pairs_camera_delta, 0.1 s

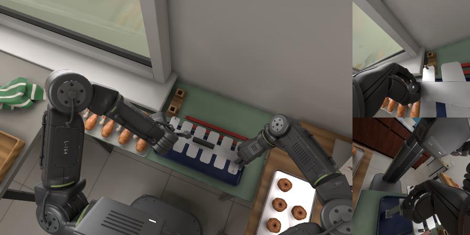R 242 146 920, 0 36 93, -87 47 -18, 22, tips 13 23 103, 20 59 105, 5 58 104, -8 34 53, -18 33 48. L -50 35 967, 1 35 94, 27 90 -34, 23, tips 12 -20 105, 20 -57 105, 5 -56 105, -8 -34 55, -18 -33 50. Base. Camera 1839, -2 -35 -93

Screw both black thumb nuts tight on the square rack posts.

R: position x=+0 y=+1 z=+0 rotation rx=+0.2 ry=+9.6 rz=+24.2 grip=-15 thumb thumb_x=+1 thumb_y=+13 thumb_z=-3 index index_x=-1 index_y=-9 index_z=-2 middle middle_x=+0 middle_y=-6 middle_z=-2 ring ring_x=+0 ring_y=+0 ring_z=-1 little little_x=+1 little_y=+1 little_z=-2 | L: position x=+1 y=+0 z=-1 rotation rx=+0.3 ry=+7.7 rz=+20.6 grip=-16 thumb thumb_x=+2 thumb_y=-19 thumb_z=-6 index index_x=-1 index_y=+10 index_z=-3 middle middle_x=-1 middle_y=+8 middle_z=-3 ring ring_x=+0 ring_y=+0 ring_z=-3 little little_x=+1 little_y=+0 little_z=-2 | base forward=+0 left=+0 turn_left=+0.0
